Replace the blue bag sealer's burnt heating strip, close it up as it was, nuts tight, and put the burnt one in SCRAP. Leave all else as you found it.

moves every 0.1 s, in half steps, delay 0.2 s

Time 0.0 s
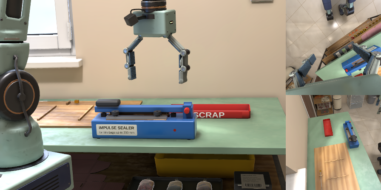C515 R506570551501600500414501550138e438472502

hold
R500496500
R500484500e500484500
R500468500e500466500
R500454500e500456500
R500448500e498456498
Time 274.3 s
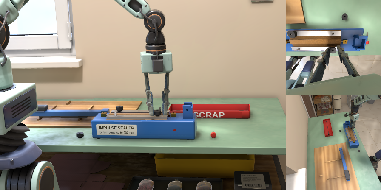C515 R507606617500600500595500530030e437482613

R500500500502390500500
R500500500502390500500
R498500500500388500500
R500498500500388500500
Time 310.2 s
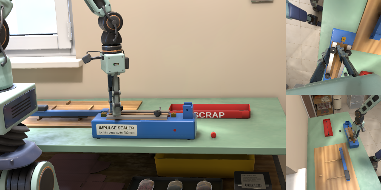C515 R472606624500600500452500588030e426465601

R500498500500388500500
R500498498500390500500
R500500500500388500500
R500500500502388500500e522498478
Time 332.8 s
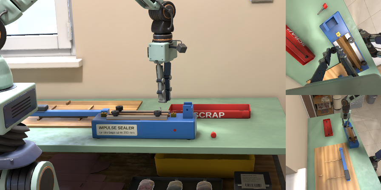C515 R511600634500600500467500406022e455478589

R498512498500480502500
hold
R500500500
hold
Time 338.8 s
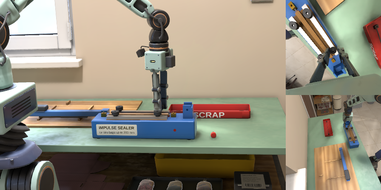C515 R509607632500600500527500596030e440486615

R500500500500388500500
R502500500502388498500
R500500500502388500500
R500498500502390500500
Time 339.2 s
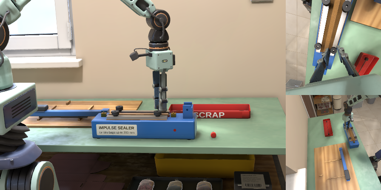C515 R509607632500600500446500584030e443483609

R500498500500388500500
R498500500500388500500
R500500500502388500500
R500500500502390500500
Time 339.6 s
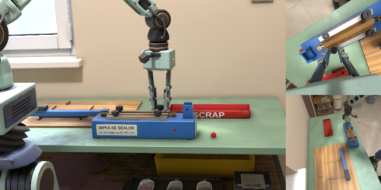C515 R509607632500600500401500516030e448481602

R500500500502390500500
R500500500502390500500e518498474
R500500500502388500500
R500500500500386500500
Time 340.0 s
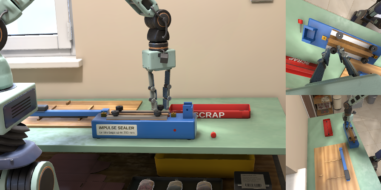C515 R509607632500600500421500439030e453480595

R500500498500388500500
R500500500502388500500
R500500500502394500500
R500500500502428500500
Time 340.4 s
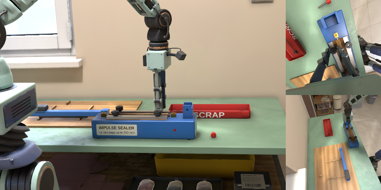C515 R509607632500600500493500400030e457481589

R500500500502468500500
R500500500500488500500
hold
hold
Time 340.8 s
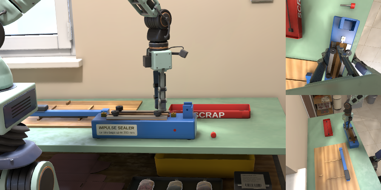C515 R509607632500600500528500404030e459481586

hold
R500498500500500500486
R500496500500498500500
hold
hold
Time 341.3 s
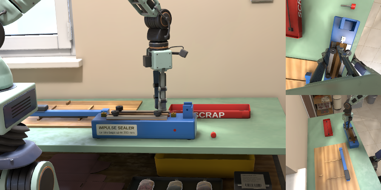C515 R509606632500600500528500404030e459481586

hold
hold
hold
hold
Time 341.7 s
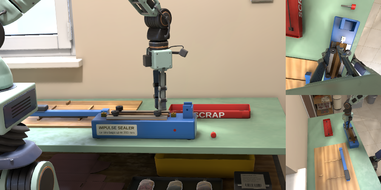C515 R509606632500600500529500404024e459481586

hold
R500500498500546500500
R500500498500592500490
R500500498498610500500
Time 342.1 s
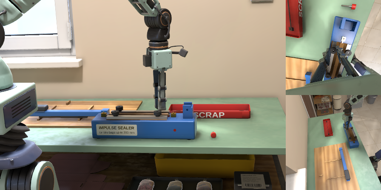C515 R509606632500600500516500401024e458481587

R500500498498614500500
R500500498498612500500
R500500500498612500500
R500502500498612502500e476504539
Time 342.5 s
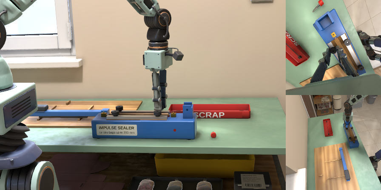C515 R509606632500600501438501422023e454480593

R500502500496612502500
R500502500496612502500
R500502500498612500500
R502502500498612500500
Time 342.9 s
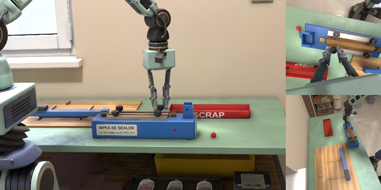C515 R509606632500600500400500493023e449480600

R502502500498612502500
R502502500498612502500
R502502500498614502500
R502502500498612500500
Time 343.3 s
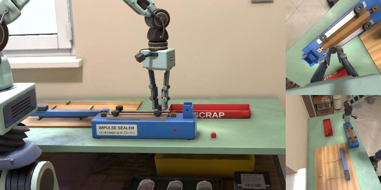C515 R509606632500600500429500570023e444482607

R502502500498612500500
R502502498498612500500
R502502498498612500500e477520534
R504502498498614500500
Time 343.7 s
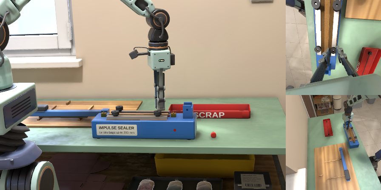C515 R509606632500600500503500600023e440485613

R504502498498610500500
R504502498498614500500
R502502498496612500500
R502502498496612500500
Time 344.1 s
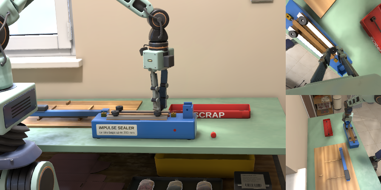C515 R509606632500600501577500563023e436489619

R502502498496612500500
R502502498498612500500e483530528
R502502498498604500500
R502502498498572500500
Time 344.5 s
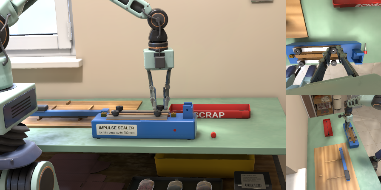C515 R509606632500600501599500486023e432494624

R502502498498526502510
R502502498498466500506
R502502498500414500500
R500500498502390500500
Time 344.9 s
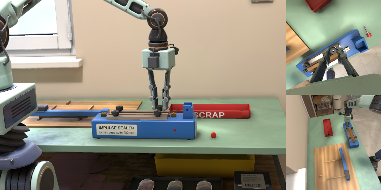C515 R509606632500600500594500465029e431496626

R500500498502388500500
R498500500500388500500e512480481
R498500500500390500500
R500500502502390500500
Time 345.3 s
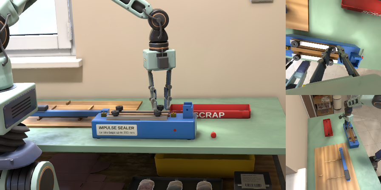C515 R509606632500600500589500546029e435491621

R500498500502388500500
R500498500502388500500
R498500500500388500500
R500500500500388498500
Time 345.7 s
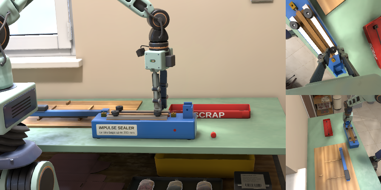C515 R509606632500600500526500596029e439486615

R500500500502390500500
R500498500502390500500e518490474
R500500500502390500500
R500500500500388500500
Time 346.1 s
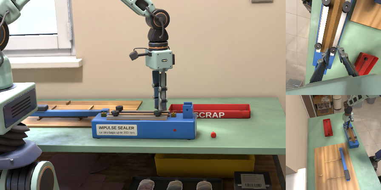C515 R509606632500600500447500585029e443483609

R502498500500388500500
R500500500502386500500
R498500500502388500500
R500500500502388500500
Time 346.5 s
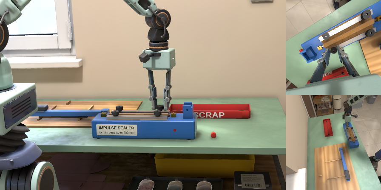C515 R509606632500600500401500517029e448481602

R500500500502388500500
R500500500502388500500
R500498500500390500500
R500500500500390500500
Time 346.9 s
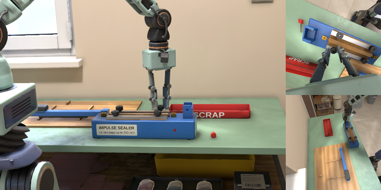C515 R509606632500600500422500438029e453480595

R500500500502388500500
R500500500502388500500e517500472
R500500500502394500500
R500500500502430500500
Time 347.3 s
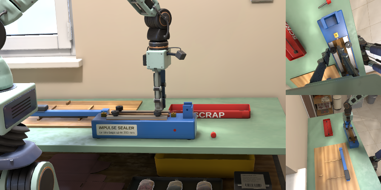C515 R509606632500600500493500400029e457481589

R502500500502466500486
R500500500500486500500
hold
R500502498500498500500
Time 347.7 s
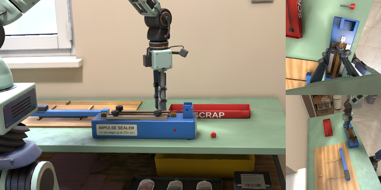C515 R509606632500600500528500404024e459481586

hold
hold
R500502498500502500490
hold
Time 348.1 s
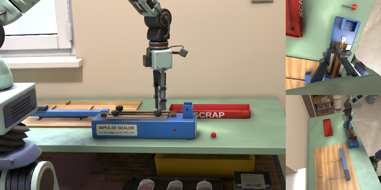C515 R509606632500600500529500404023e459481586

hold
R500502498498546500500
R500502498498592500500
R500502498498612500500
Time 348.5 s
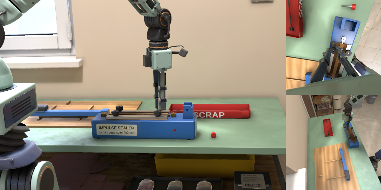C515 R509606632500600500517500401023e458481587

R500502498498612500500
R500502500498612502500
R500502500498612502500
R500502500496610500500
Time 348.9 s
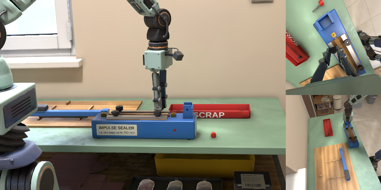C515 R509606632500600501437501422023e454480593

R500502500496612500500e474506541
R500502500498612500500
R500502502498612500500
R500502502498614500500
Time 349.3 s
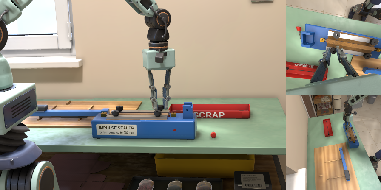C515 R509606632500600500400500493022e449481600

R502502502498612500500
R502502502498610500500
R504502502498614500500
R504502500500612500500
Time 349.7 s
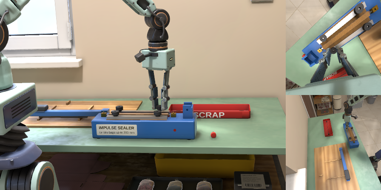C515 R509606632500600500428500570022e444482607

R504502500500614500500e479518534
R504504500498612500500
R504504500498612500500
R506504497498612500500
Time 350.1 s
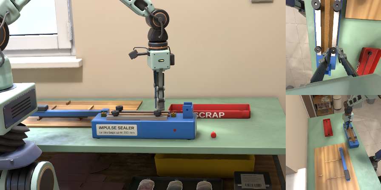C515 R509606632500600500504500600022e440486614

R506504497498612500500
R506504497498614500500
R504504496496612500500
R504504496496612500500
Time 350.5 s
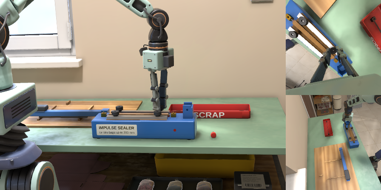C515 R509606632500600501577500564022e436489619

R504504496496612500500e481530530
R504504496496612500500
R504504496496606502500
R502504496498570502500
